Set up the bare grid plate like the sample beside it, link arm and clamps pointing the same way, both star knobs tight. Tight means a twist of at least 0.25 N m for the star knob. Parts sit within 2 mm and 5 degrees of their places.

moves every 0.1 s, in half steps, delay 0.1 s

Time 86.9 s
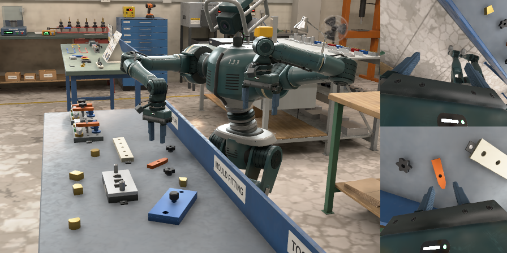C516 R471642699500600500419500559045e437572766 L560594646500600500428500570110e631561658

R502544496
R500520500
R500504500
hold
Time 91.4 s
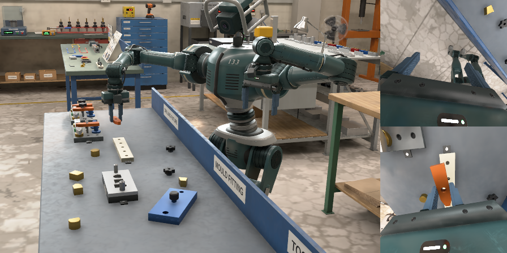C516 R420635756500600500595500532028e434572829 L560594646499600500428499570110e631561658

R430498581500596500500
R428498583500596500500
R426498587502596499500
R426498587502590499500
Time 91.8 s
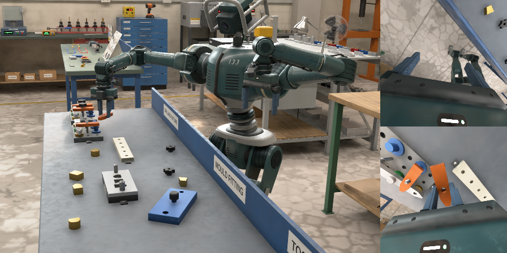C516 R405635773500600499592500462028e439575840 L560594646499600500428499570110e631561658

R426498587500584500500
R427500585500578500500
R428504583500570500500
R438510569500552500500
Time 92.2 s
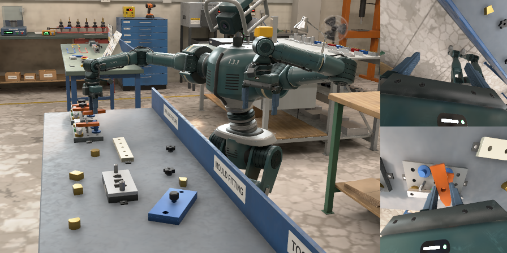C516 R389635792501600500552499414028e442576844 L560594646499600500428499570110e631561658

R454518550501532502500
R474518530501514502500
R491510511
hold
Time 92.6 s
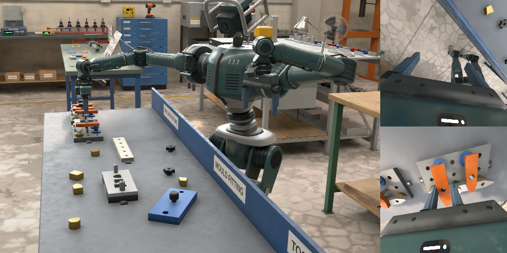C516 R379639804500600500526500403028e442577844 L560594646499600500428499570110e631561658

hold
hold
hold
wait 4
R499498498
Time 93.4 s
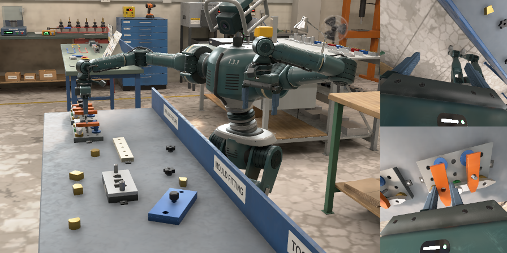C516 R379639804500600500527500404028e442577843 L560594646500600500428500570110e631561658

hold
hold
hold
R502502499
R502506499500502500500
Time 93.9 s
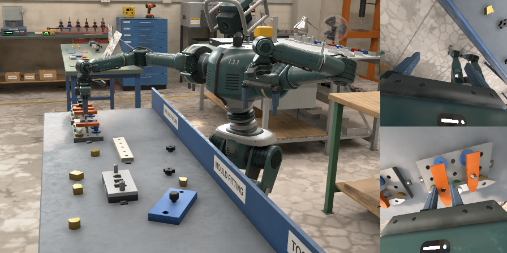C516 R378639803500600500527500404028e442577843 L560594646500600500428500570110e631561658

R502510499
R500512500
R500518500
R500522500
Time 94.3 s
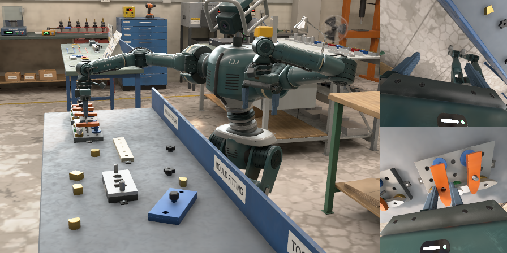C516 R379642803500600500526500403028e441577843 L560594646500600500428500570110e631561658

R500526500e498496497 Le500500500
R500526500
R500518500
R502512499
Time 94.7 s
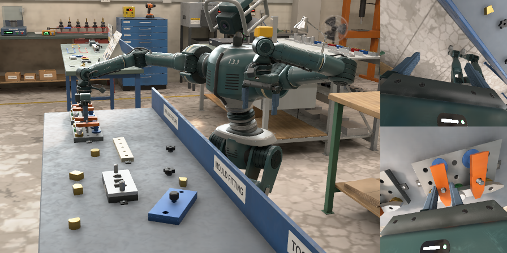C516 R379648803500600500526500403028e441577842 L560594646500600500428499570110e631561658

R502504499
hold
R500502500
hold
R500504500498500501529
hold
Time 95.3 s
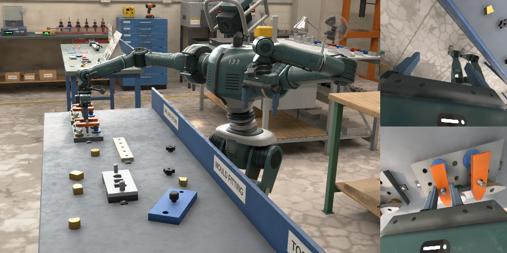C516 R379648803500600500526500403028e441577842 L560594646499600500428499570110e631561658

hold
hold
hold
hold
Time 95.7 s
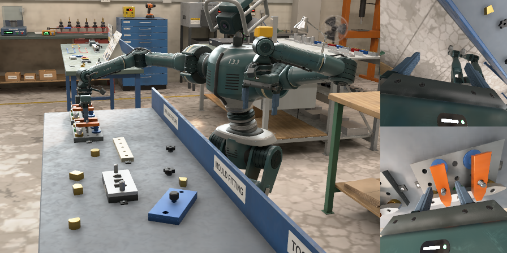C516 R379649803500600500526500403057e441577842 L560594646499600500428499570110e631561658

R500494500
R502474499
R507450496
R531440481500498500500
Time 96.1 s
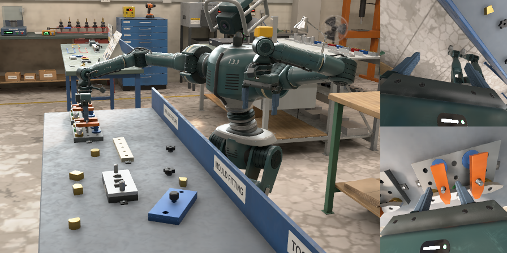C516 R379645803500600499526499403057e441577843 L560594646500600500428499570110e631561658

R557446466
R578464452502496499500
R587484443502494499500
R591496441502492499500
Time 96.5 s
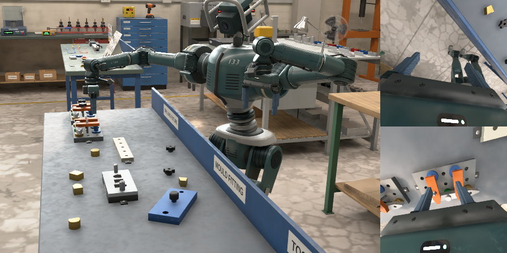C516 R392636795500600500528500404057e444576847 L560594646500600500428499570110e631561658

R593500442500492500500
R593502442499492498500
R592502440499492498500
R592502440499492498500
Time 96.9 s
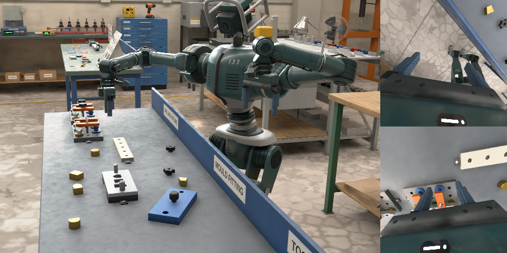C516 R411635783499600500534500406057e446577849 L560594646500600500428500570110e631561658

R593502442499492498500
R593500442499490498500
R592500440501490497500e473486460 Le500500500
R592502440502492499500e467482452
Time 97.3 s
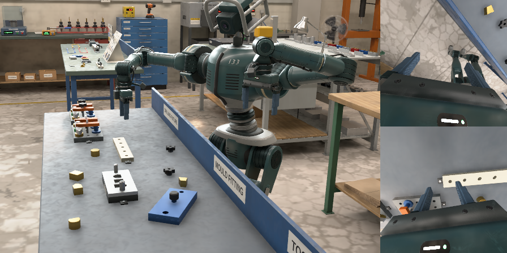C516 R431636770500600500540500408057e443576845 L560594646500600500428500570110e631561658

R591500441500492500500e467480440
R593500442499490498500e466484429
R593500442499492498500
R592500440499492498500
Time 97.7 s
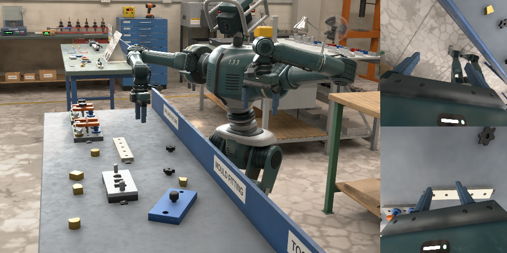C516 R450636758500600500546500411057e436572833 L560594646500600500428500570110e631561658

R592502440499492498500
R591504441500494500500
R590508444502494499500
R581524448e495500382
